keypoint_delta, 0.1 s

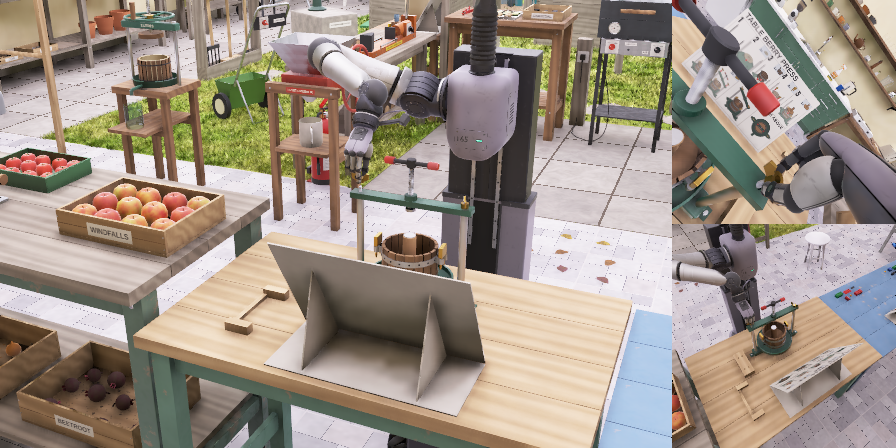R 48 653 1755, 0 100 -1, -44 -1 -90, 5, tips 14 26 105, 13 51 106, 6 37 56, -9 35 50. Base. Camera 938, -1 40 92, 100 2 0

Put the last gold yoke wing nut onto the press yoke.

R501507499498499496502499505t500507498i501494498m500500500r500500500 B500500500
